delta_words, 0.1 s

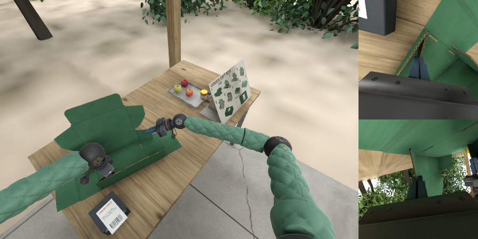R -196 764 594, -94 35 -7, 4 -9 -100, 2. L -350 760 336, -4 100 7, -79 -8 61, 2. Base. Camera 843, -1 74 67, 100 1 0

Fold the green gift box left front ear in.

R right 0 tipaway 1 close 2 L left 18 up 2 away 6 tipaway 3 ccw 18 tipright 1 close 2 B500500500
